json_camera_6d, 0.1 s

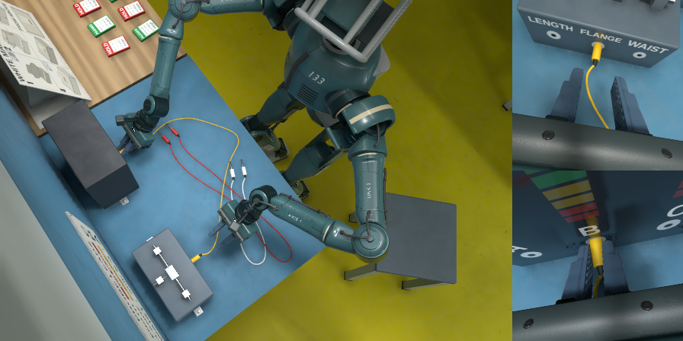R -428 -66 1430, -63 60 49, -59 -78 20, 12. L -113 199 1294, -64 60 48, -59 -78 19, 32. Base. Camera 2227, 10 -31 -94
{"right": {"position": [-0.428, -0.066, 1.430], "rotation": [-0.508, 0.163, -0.846, -0.591, -0.780, 0.205], "gripper": 0.012}, "left": {"position": [-0.113, 0.199, 1.294], "rotation": [-0.491, 0.159, -0.857, -0.593, -0.782, 0.195], "gripper": 0.032}, "base": [0.000, 0.000, 0.000]}

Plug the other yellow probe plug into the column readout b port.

{"right": {"position": [-0.430, -0.065, 1.429], "rotation": [-0.508, 0.163, -0.846, -0.591, -0.780, 0.205], "gripper": 0.032}, "left": {"position": [-0.121, 0.179, 1.301], "rotation": [-0.515, 0.125, -0.848, -0.543, -0.813, 0.210], "gripper": 0.032}, "base": [0.000, 0.000, 0.000]}
